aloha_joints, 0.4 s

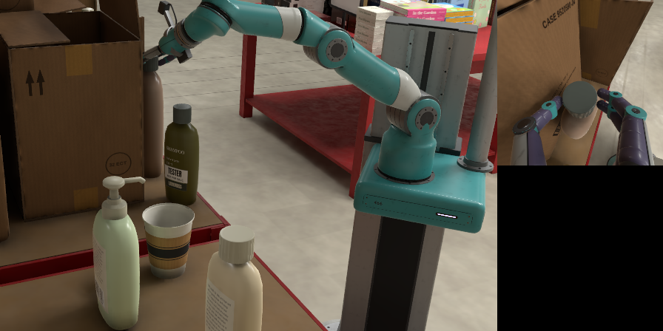R joints 51 49 33 -72 84 130, 308 -563 269, -28 -76 -58, -94 35 0, 46, tips 0 -31 122, 10 29 123, -10 29 123. Torso joints 564. Camera 1625 75 674, -87 -26 -41, -31 95 5
[0.895, 0.856, 0.570, -1.254, 1.460, 2.270, 0.43, 0.000, -0.031, 0.122, 0.010, 0.029, 0.123, -0.010, 0.029, 0.123, 0.564]

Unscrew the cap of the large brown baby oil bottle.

[0.895, 0.854, 0.577, -1.254, 1.456, 2.274, 0.21, 0.000, -0.005, 0.114, 0.010, 0.010, 0.119, -0.010, 0.009, 0.119, 0.564]
